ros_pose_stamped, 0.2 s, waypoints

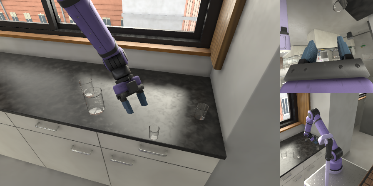R 706 -297 191, -36 -51 -78, 78 -63 5, 54. Camera 298 -413 578, 77 20 -61, 25 -97 0
pose: {position: {x: 0.7055, y: -0.2969, z: 0.1908}, orientation: {x: 0.855, y: 0.399, z: -0.289, w: 0.163}}
gripper: {position: 0.0540}

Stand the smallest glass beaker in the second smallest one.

pose: {position: {x: 0.7163, y: -0.3376, z: 0.1631}, orientation: {x: 0.821, y: 0.438, z: -0.318, w: 0.182}}
